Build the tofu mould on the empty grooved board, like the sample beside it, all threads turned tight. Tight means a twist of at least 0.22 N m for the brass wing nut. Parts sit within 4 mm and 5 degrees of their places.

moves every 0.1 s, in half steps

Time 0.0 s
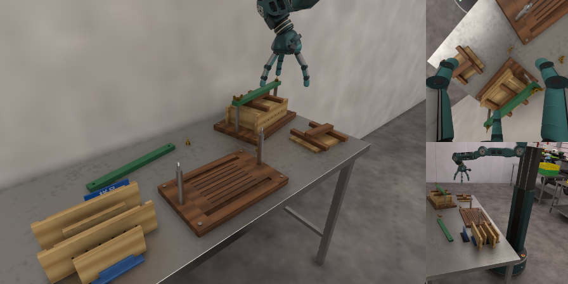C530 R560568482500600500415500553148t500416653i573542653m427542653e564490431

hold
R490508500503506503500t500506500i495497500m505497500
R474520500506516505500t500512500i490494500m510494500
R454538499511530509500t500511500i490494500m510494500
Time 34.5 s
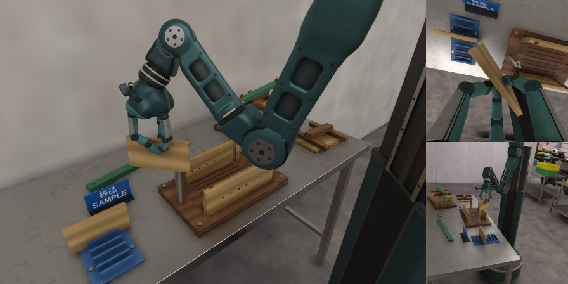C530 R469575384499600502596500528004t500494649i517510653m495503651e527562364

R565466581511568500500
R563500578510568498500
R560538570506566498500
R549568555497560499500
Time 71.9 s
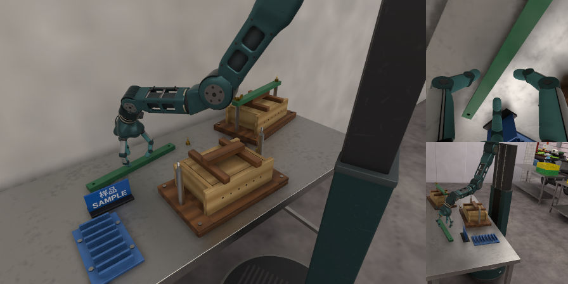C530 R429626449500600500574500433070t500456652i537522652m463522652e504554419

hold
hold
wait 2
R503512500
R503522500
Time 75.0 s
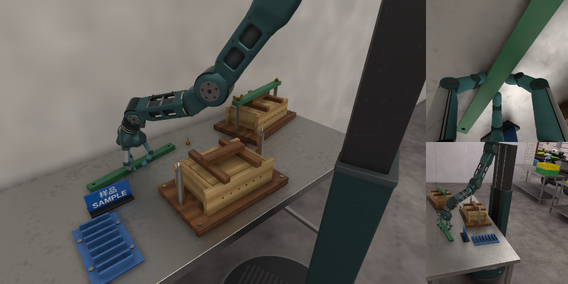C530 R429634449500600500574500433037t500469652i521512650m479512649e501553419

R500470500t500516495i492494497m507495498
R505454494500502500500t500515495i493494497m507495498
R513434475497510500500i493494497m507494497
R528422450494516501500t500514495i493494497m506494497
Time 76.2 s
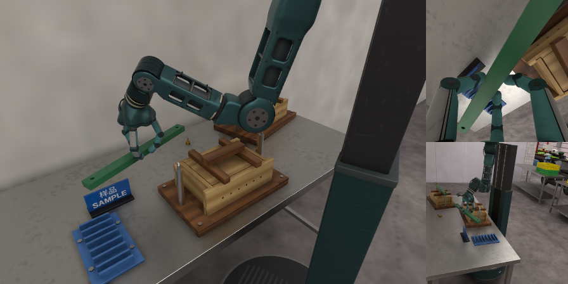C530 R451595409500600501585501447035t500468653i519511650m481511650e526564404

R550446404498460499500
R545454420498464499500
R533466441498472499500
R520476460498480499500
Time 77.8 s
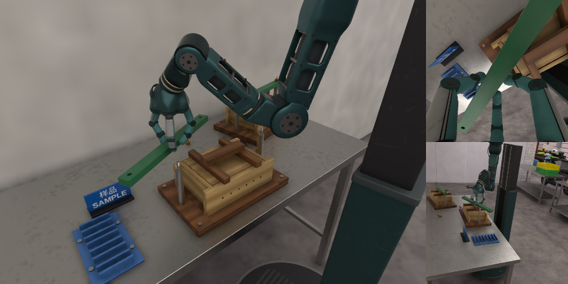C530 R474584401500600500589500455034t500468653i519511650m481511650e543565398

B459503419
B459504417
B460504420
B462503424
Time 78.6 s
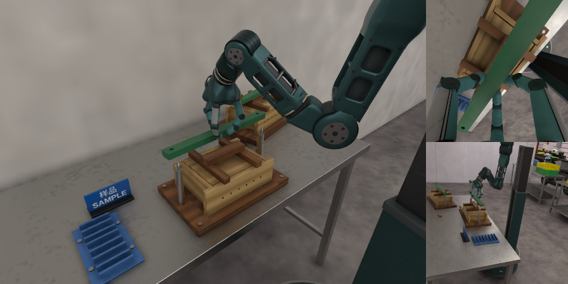C530 R506584416500600500563500422034t500468653i519511650m481511650e567565386

R498500500 B488501477
B495501491
hold
hold
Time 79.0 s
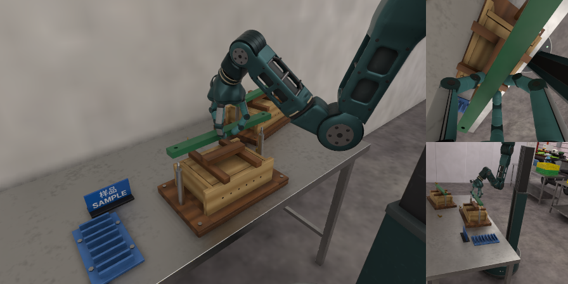C530 R508584416500600500561500421034t500468653i519511650m481511650e570565384

hold
hold
hold
hold
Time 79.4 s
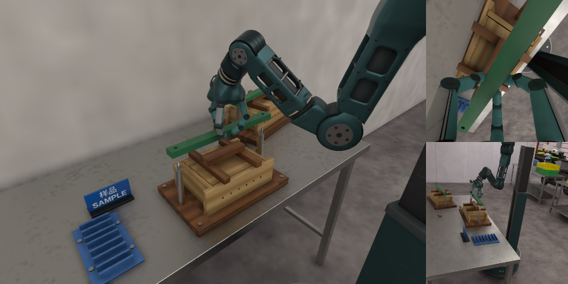C530 R508584416500600500561500421034t500468653i519511650m481511650e569565384

hold
hold
R502500504504500502500 B500500500
R504500504506500506500
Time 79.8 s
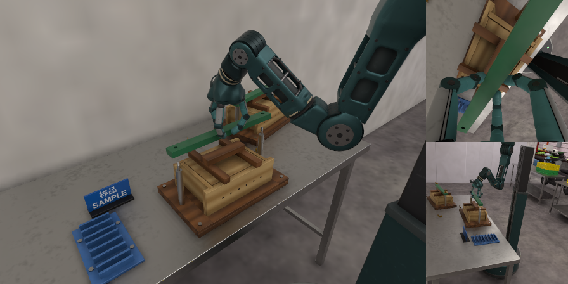C530 R508584417499600502561502421034t500468653i519511650m481511650e570565384

R504512504506500506500
R504526504504500504500
R502534502
R500532500
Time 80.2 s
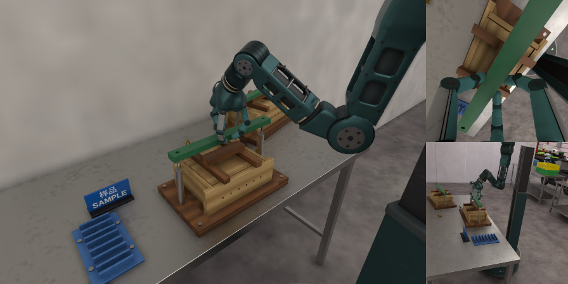C530 R509590418497600504561505421034t500468653i519511650m481511650e575566382

R500524500
R500518500
R500518500502500502500
R500526500
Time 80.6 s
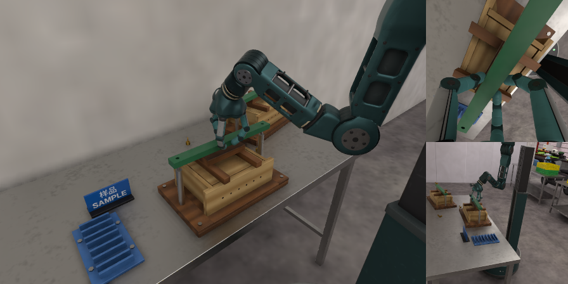C530 R509594418496600504561506421034t500468653i519511650m481511650e577566381

R502530498
R502528500
R500518500
hold
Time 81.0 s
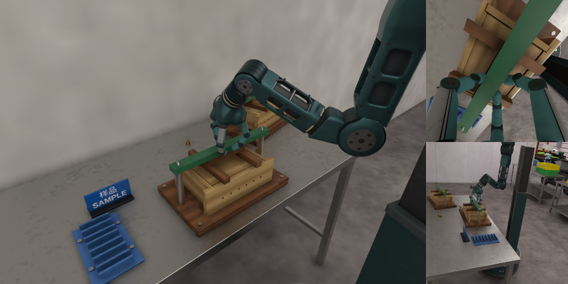C530 R509599418496600505561506421034t500467653i519511650m481511650e580566380

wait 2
R500502500t500513495i495497497m505497497
Rt500503498i505503501m495503501
R502500500t500491500i517510503m483510503
Rt500487500i520512503m480512503
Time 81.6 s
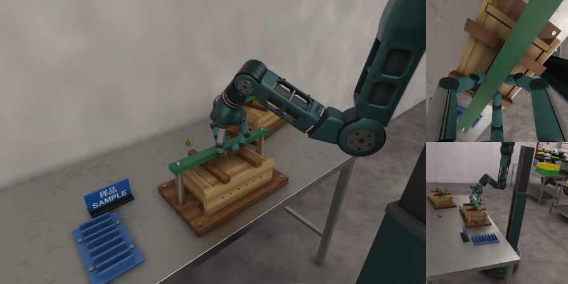C530 R509599418496600504561506421042t500466652i523513651m477513651e580566380

R500500500t500487500i518511502m482511502
Rt500493500i509505500m491505500
Rt500498500
R500492500t500505500i495497500m505497500
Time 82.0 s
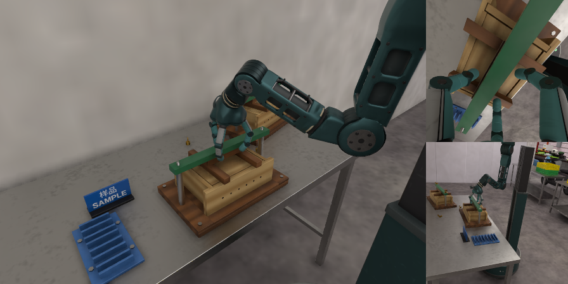C530 R509599417496600504561506421075t500454652i540523652m460523652e580566380

R500472500t500510500i490494500m510494500
R502456510498508500500t500512500i490494500m510494500
R505454534492530498500t500512500i490494500m510494500
R510462558488552496500t500505499i494496499m506496499
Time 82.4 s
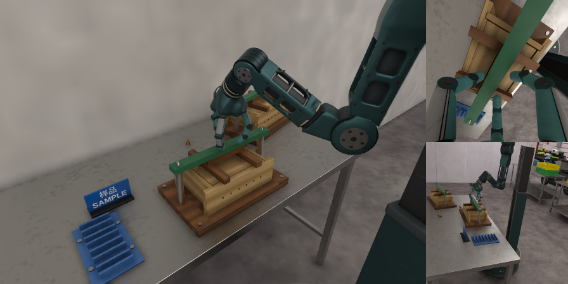C530 R509592420497600503554504416052t500466652i530517652m470517652e575566382

R511474575488564494500t500501500i499500500m501500500
R513484581488568494500t500503500i498499500m502499500
R515492581490570494500t500512497i486492495m514492495
R519498579490570496500t500500501i500500501m500500501
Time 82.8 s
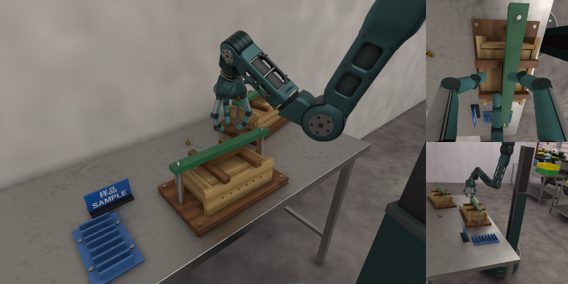C530 R512588436500600494509494401040t500472652i524514652m475514652e563562392

R521506577492570496500t500502500i497498500m503498500
R523514573494570496500t500496501i505503502m495503502
R527526569496570498500
R531536565496568498500
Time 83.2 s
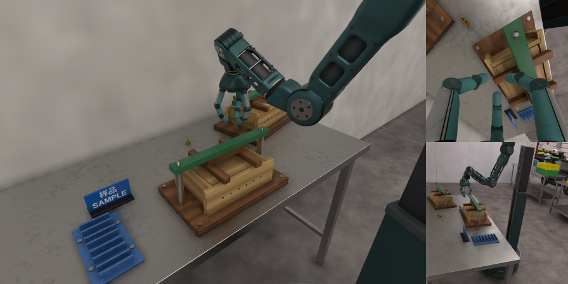C530 R517591451498599489460489409039t500471652i524514652m476514652e557558402

R538544560496568500500
R542552554498570500500
R546560550498570498500
R548564548500570498500
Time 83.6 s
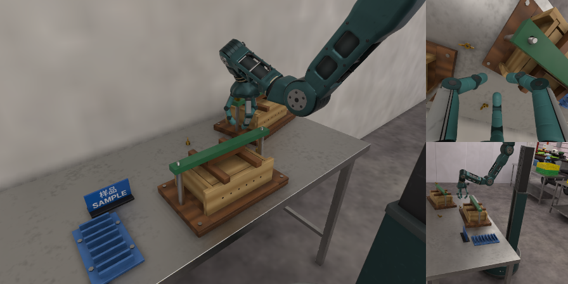C530 R525601462493599489421487439041t500471652i525514652m475514652e558555410

R556574546502568496500
R562582545506556494500
R562582539510524490500
R555574530512496488500
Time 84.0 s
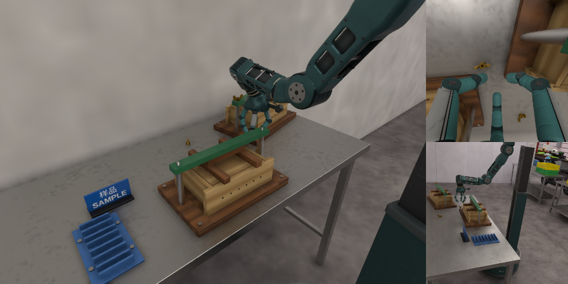C530 R537617472494600495405492471041t500471652i525514652m475514652e561554415

R537554520510480488500
R521532513506476490500
R508514506504484494500
R502504502
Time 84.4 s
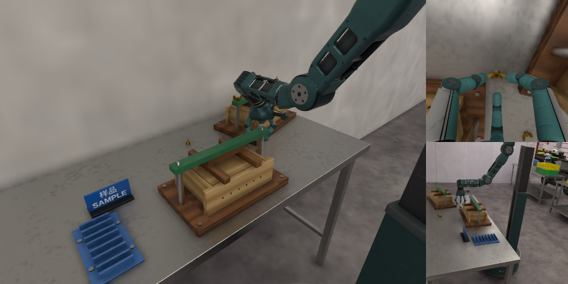C530 R543625475500600499409500459041t500471652i525514652m475514652e562555414

hold
hold
R504492494498492500500t500495500i505503500m495503500
R510486488496484500500t500494500i506503500m494503500
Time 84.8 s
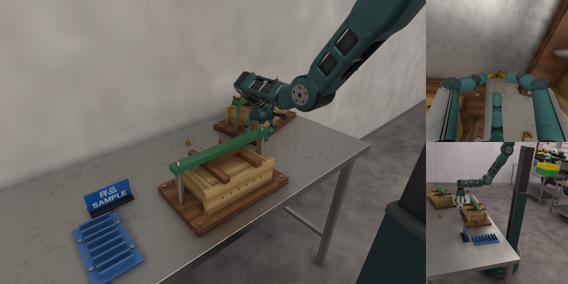C530 R543625475501600499410500457043t500470652i525515652m475515652e563556413

R523490481498484500500
R533498475
R533508479502500500500
R524510489504506500500
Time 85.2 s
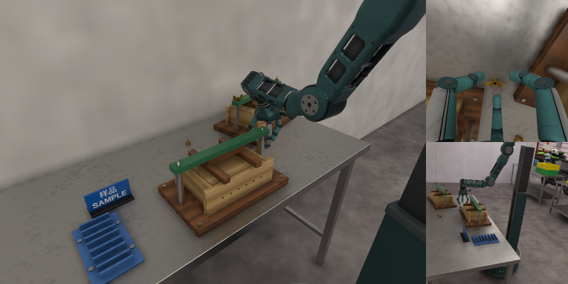C530 R549624470501600499413500451053t500465652i530517652m470517652e568559407

R512508496502506500500
R504504500
hold
hold
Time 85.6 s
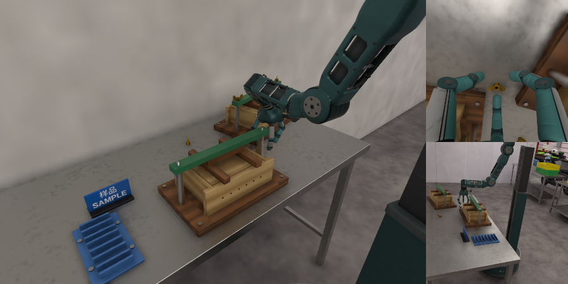C530 R550625470500600500411500453054t500465652i530518652m470518652e569560406

R500516498
R500532498
R498538498
R496534500
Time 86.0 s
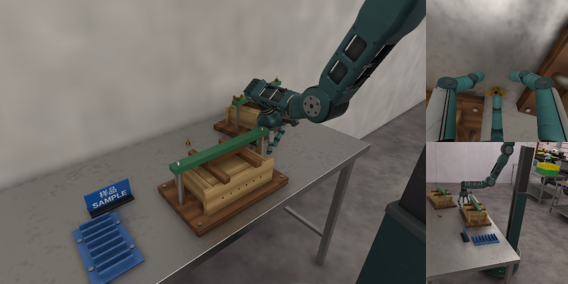C530 R550629470501600500411500453054t500465652i530518652m470518652e568560407

R492522492
R491508484
R489506476
R489504478m497502502
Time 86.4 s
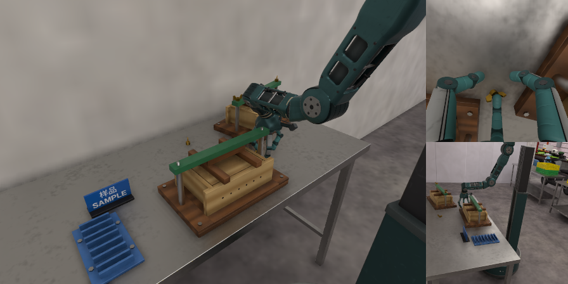C530 R548632468500600500411500454052t500465652i530518652m472516651e568560405

R493490486
R496474494m496502502
R498464498m498501501
R500466500m501500500
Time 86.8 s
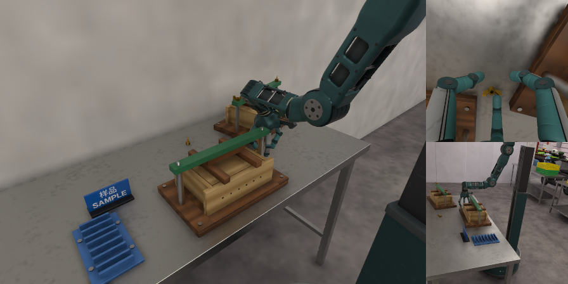C530 R547628466500600500411500454055t500465652i530518652m468518653e568561404

R502478498
R502492500
hold
hold
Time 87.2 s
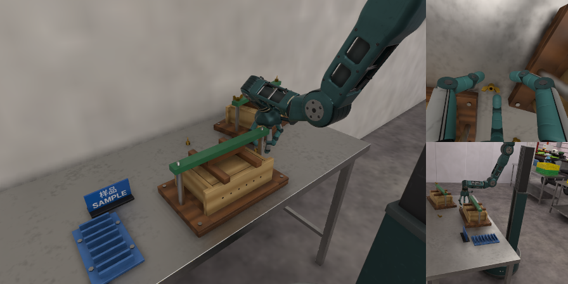C530 R548626466500600500411500453054t500465652i530518652m469518653e569561403

R514492511500486502500t500496501i503502501m497502500
R529486517502472504500t500491501i508505501m492504500
R535494519502464502500t500486500i512507500m488507499
R527506515500466498500t500487500i511507500m489506500
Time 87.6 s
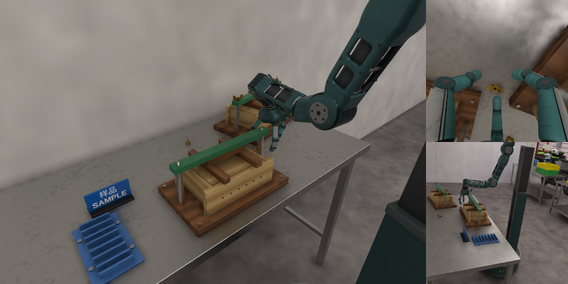C530 R552624468499600500420499440069t500457653i537521653m463521653e572562401

R516508511500478496500
R504504504
hold
R498500500500500500500
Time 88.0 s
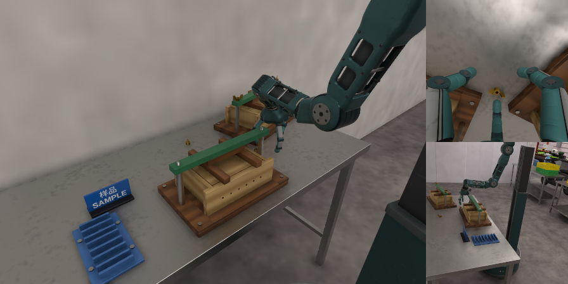C530 R554625470501600500426500432085t500449653i544525653m456525653e573563401

R500502500
R500516500
R498530500
R498538500
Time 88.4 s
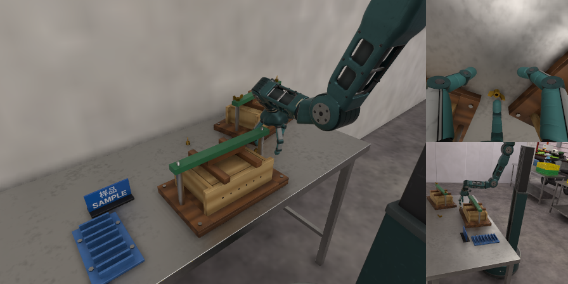C530 R554628470501600500426500432085t500449653i544525653m456525653e573562401

R496536498
R492522490
R491508482
R489508476
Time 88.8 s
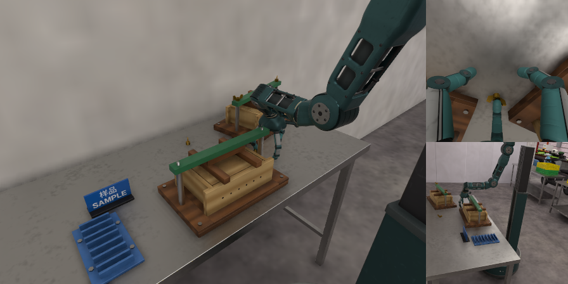C530 R552632468500600501426500433084t500449653i544525653m457525652e572562401

R489504478m498501501
R493490484m497502501
R496476492
R498466498m499501500
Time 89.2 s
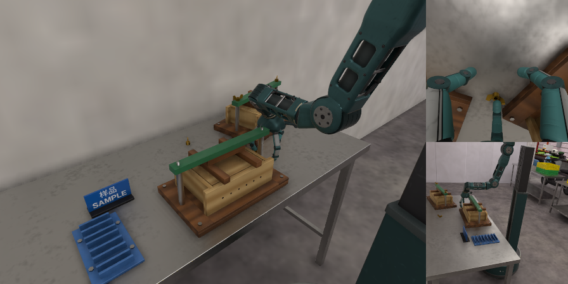C530 R551630465500600500426500433086t500449653i544525653m455526653e573563398

R500466500
R502478500m501500500
hold
hold
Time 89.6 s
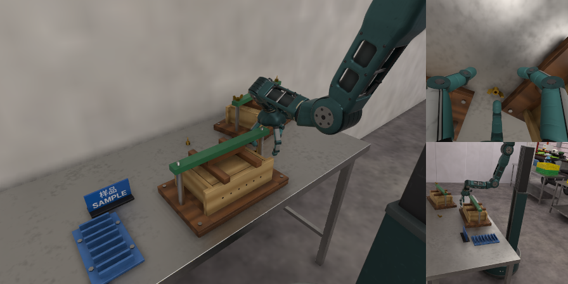C530 R551625465500600500426500432086t500449653i544525653m455526653e573563398

hold
R490490508498512498500t500506500i495497500m505497500
R477482515498524498500t500511500i490494500m509495500
R459486522502534498500t500512500i490494500m510494500
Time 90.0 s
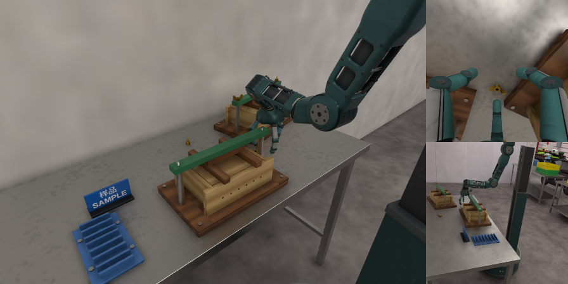C530 R550624466501600499423500436081t500451653i542524653m457525653e570562402

R449500524504538498500t500512500i489494500m511494500
R453508516502536500500t500513500i489494500m511494500
R466512505498526504500t500504499i495497499m505497499
R484510497498514504500t500514496i483490494m517490494
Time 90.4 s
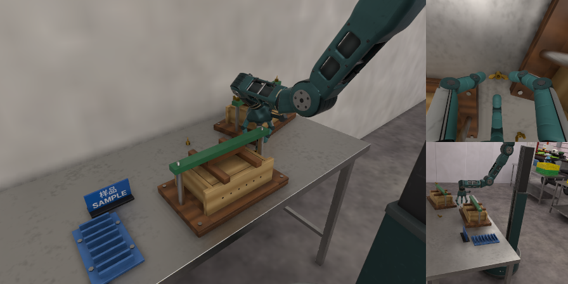C530 R540625470501600500409501459049t500468653i528516653m471517653e562557410

Rt500503500i497498500m504498500
Rt500508498i490494497m510494497
Rt500516493i481489490m519489490
R500502500t500498501i504502501m497502501
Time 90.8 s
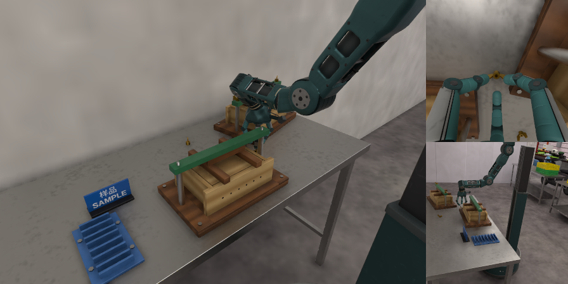C530 R539625470500600500408500461023t500478649i516509649m483510649e562556411

R498512502i509505504
R500524500
R500534500
R500538500m498501501
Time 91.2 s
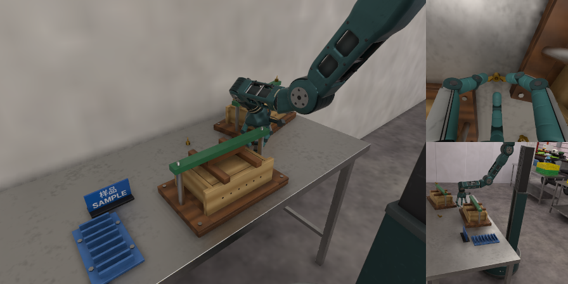C530 R539630470500600500408500461040t500472652i524514652m476514652e561556412

R500534500
R500526500
R500514500
hold
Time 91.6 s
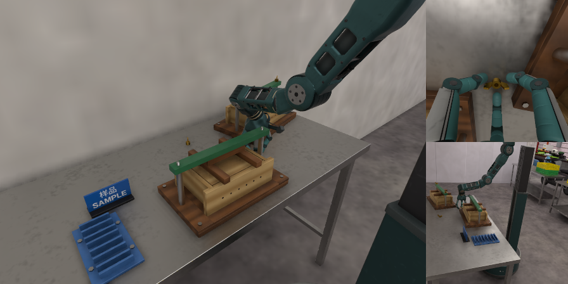C530 R539635470500600500408500461041t500471652i525514653m475514652e560554413

hold
Rt500503500i497499500m502499500
Rt500508500i493496500m507496500
Rt500512500i489494500m510494500
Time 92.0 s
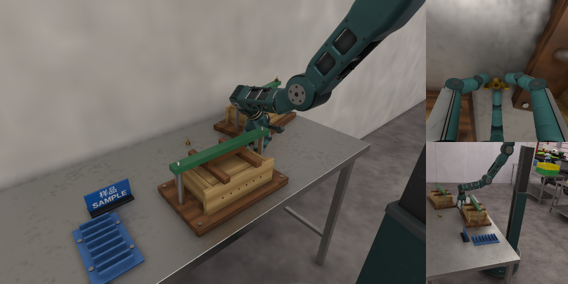C530 R539635470500600500408500461032t500476652i521512653m478513653e560554413

Rt500510500m510494500
Rt500504499i495497498m505497498
R500502500t500508497i489494495m511494495
Rt500513494i484491491m516491491
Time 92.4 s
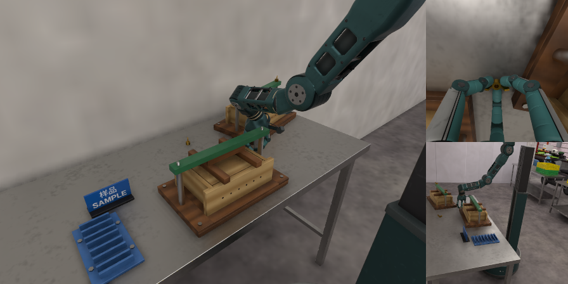C530 R539635470500600500408500461014t500485651i512507651m486508651e560554413

Ri485491492
Ri487493493m515491492
R500494500
R500486500
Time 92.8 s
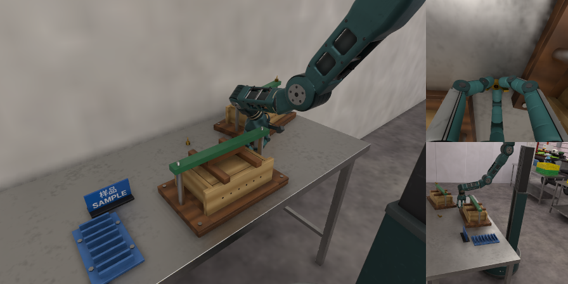C530 R539635470500600500408500461012t500485652i511506650m486508651e560555413

R500470500
R496452502
R488426502500504502500
R478404499498506506500
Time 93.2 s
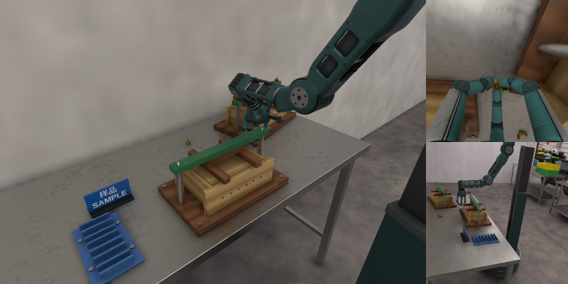C530 R537623470499600500407499462012t500485652i511506650m486508651e561556411

R472384495496494508500
R472376489496476510500
R479384477498456508500
R487400467500442504500
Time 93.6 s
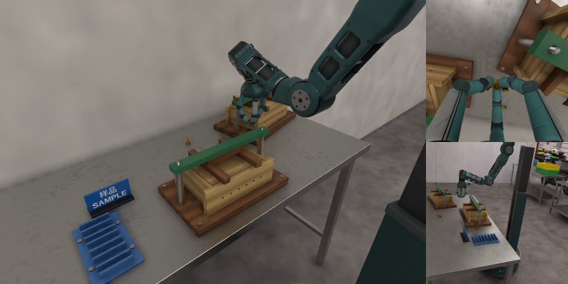C530 R532599467493600497417493444012t500485652i511506650m486508651e561557409

R498416458502432500500t500512494i489494494m515490491
R506428448502430498500
R515446437502430498500m515490491
R521464431504432496500m514490491
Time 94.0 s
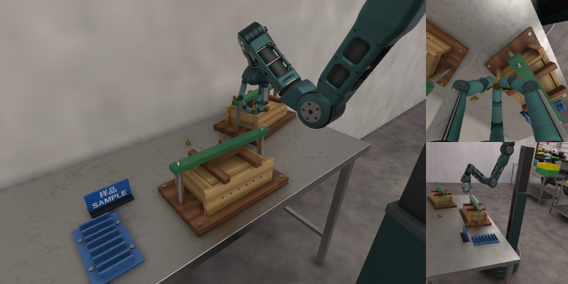C530 R534585455496600497453495412012t500485652i511506651m486508651e565561402

R525484429506434494500m514490491
R523500435506440494500m514490491
R516518455504460494500m514490491
R507530478500482498500m514490491
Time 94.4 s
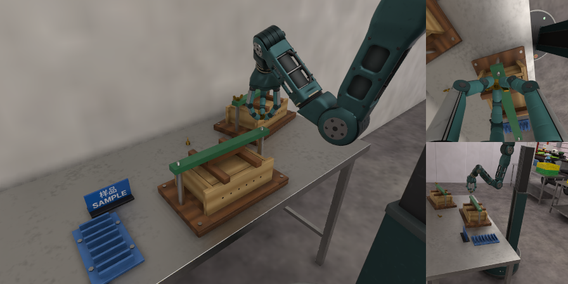C530 R538586444501600500486500401012t500485652i511506651m486508651e574565389

R502524494498494500500m514490491
Rm514490491
R500502502m514490491
Rm514490491
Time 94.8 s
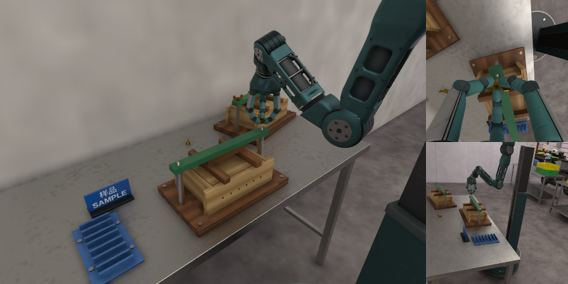C530 R538589444500600499488499401012t500485652i511506651m486508651e576565388

Rm514490491
R502498498504500502500m514489491
R504500498508500502500m514489491
R506506498508500502500m514489491
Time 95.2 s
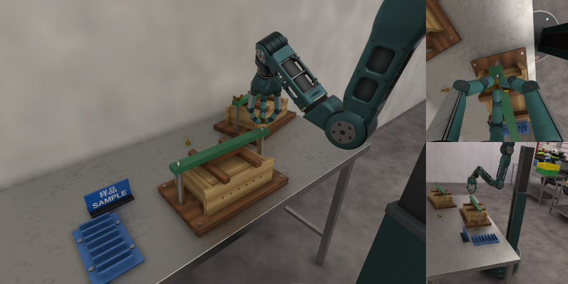C530 R539589444499600503488503401012t500485652i511506651m486508651e577566386

R504512500506500502500m514489491
R502516500m514489491
R500516500m514489491
R500514500m514489491
